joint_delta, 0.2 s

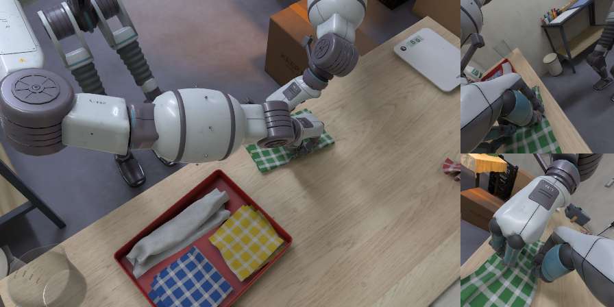R joints 120 11 -110 81 112 -36 -25, 726 228 876, 0 0 -100, 10 100 0, 0, tips 22 47 154, 30 63 155, 6 59 153. L joints 107 62 -92 104 115 -60 -64, 635 238 876, 0 0 -100, 9 100 0, 0, tips 19 -51 154, 32 -65 155, 3 -61 155. Torso joints 430. Base. Camera 1067 -233 1790, -41 29 -87, 58 81 0

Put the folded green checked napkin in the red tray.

R508502506505501493506500t504535484i498475488m501492495 L506501507502504487502500t507464484i496522489m503512494 B500500500
